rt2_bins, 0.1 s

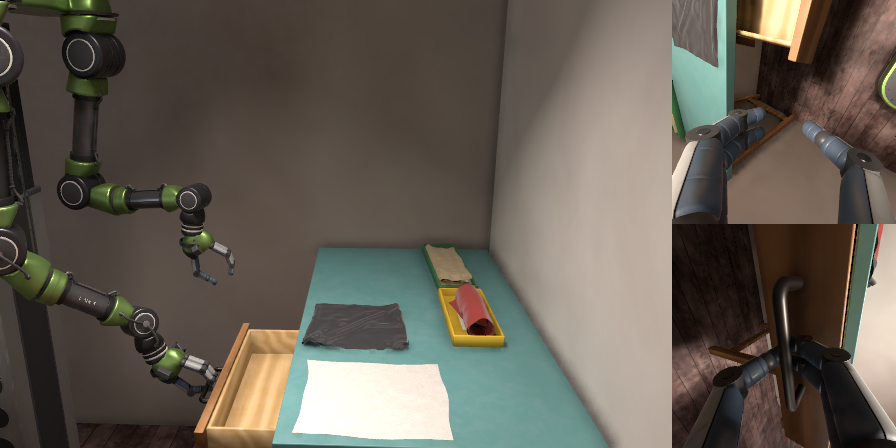R 429 -106 718, 88 0 -47, 47 0 88, 0, tips 0 -3 143, 12 2 145, -12 3 144. L 390 190 891, 52 9 -85, -84 -14 -53, 40, tips 0 29 146, 12 -28 146, -12 -28 146. Base. Camera 797 -1313 1491, -5 96 -28, 100 5 -1

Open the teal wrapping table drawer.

0 126 128 128 128 128 128 255 128 128 128 128 128 128 128 128 128 128 128 128 128 128 128 173 128 128 128 128 128 128 128 128 128 128 128 128
